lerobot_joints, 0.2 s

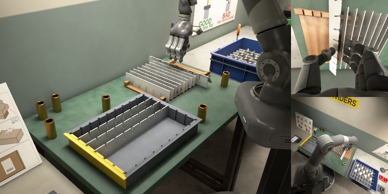R joints 53 35 -13 92 -3 70 -147, 352 -490 976, 8 12 -99, 58 80 14, 24, tips 0 -25 176, 30 23 178, 0 23 178, -30 22 178. Torso joints 768. Base. Camera 433 822 1501, 5 -86 -51, -100 -7 2
{"j1.pos": 53.5, "j2.pos": 34.7, "j3.pos": -12.6, "j4.pos": 92.3, "j5.pos": -2.6, "j6.pos": 69.5, "j7.pos": -146.6, "grip.pos": 16, "thumb_x.pos": 0.0, "thumb_y.pos": -24.9, "thumb_z.pos": 175.7, "index_x.pos": 30.3, "index_y.pos": 22.6, "index_z.pos": 177.9, "middle_x.pos": 0.0, "middle_y.pos": 22.6, "middle_z.pos": 178.2, "ring_x.pos": -30.3, "ring_y.pos": 22.3, "ring_z.pos": 178.1, "t1.pos": 767.6, "forward.pos": 0.0, "left.pos": 0.0, "turn_left.pos": 0.0}

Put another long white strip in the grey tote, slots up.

{"j1.pos": 54.2, "j2.pos": 36.2, "j3.pos": -12.7, "j4.pos": 91.7, "j5.pos": -1.2, "j6.pos": 67.8, "j7.pos": -145.4, "grip.pos": 16, "thumb_x.pos": 0.0, "thumb_y.pos": -25.1, "thumb_z.pos": 175.7, "index_x.pos": 30.3, "index_y.pos": 22.1, "index_z.pos": 177.8, "middle_x.pos": 0.0, "middle_y.pos": 22.7, "middle_z.pos": 178.2, "ring_x.pos": -30.3, "ring_y.pos": 22.0, "ring_z.pos": 178.4, "t1.pos": 767.6, "forward.pos": 0.1, "left.pos": 0.0, "turn_left.pos": 0.0}
